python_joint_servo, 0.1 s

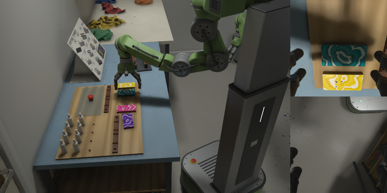R joints 24 -39 64 94 106 163 -7, 331 -315 23, 1 1 -100, 0 100 1, 126, tips 18 -74 147, 18 74 147, -18 74 147, -18 -74 147. L joints 47 -26 86 54 119 150 -44, 336 474 69, 1 1 -100, 43 90 1, 114, tips 18 65 147, 18 -65 147, -18 -65 147, -18 65 147. Torso joints 666. Base. Camera -828 937 887, 73 -35 -58, -47 -88 -5
right.servo_j([0.414, -0.689, 1.109, 1.638, 1.855, 2.852, -0.129])
right.gripper.move(0.126)
right.move_thumb(0.018, -0.074, 0.147)
right.move_index(0.018, 0.074, 0.147)
right.move_middle(-0.018, 0.074, 0.147)
right.move_ring(-0.018, -0.074, 0.147)
left.servo_j([0.819, -0.455, 1.496, 0.940, 2.068, 2.610, -0.761])
left.gripper.move(0.114)
left.move_thumb(0.018, 0.065, 0.147)
left.move_index(0.018, -0.065, 0.147)
left.move_middle(-0.018, -0.065, 0.147)
left.move_ring(-0.018, 0.065, 0.147)
torso.move(0.666)
base.move(0.000, 0.000, 0.000)

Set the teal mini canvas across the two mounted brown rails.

right.servo_j([0.426, -0.696, 1.110, 1.645, 1.860, 2.850, -0.138])
left.servo_j([0.822, -0.475, 1.511, 0.950, 2.065, 2.616, -0.768])
base.move(0.002, 0.002, 0.000)
